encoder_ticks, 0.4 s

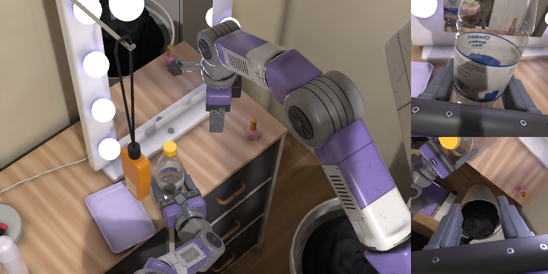R joints -14 48 -33 73 4 62 122, 560 -242 1012, 0 0 -100, 74 -67 0, 54. L joints 4 109 30 66 -19 -59 133, 615 -152 781, 93 -33 -17, -34 -94 0, 65. Torso joints 268. Camera -51 380 2176, 41 -40 -82, -67 -74 3
1883,2591,1677,2873,2098,2751,3437,54,2090,3284,2392,2800,1829,1371,3564,65,268

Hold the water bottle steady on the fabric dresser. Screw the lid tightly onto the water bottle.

1886,2545,1664,2921,2086,2743,3414,54,2135,3261,2372,2838,1798,1369,3583,55,268
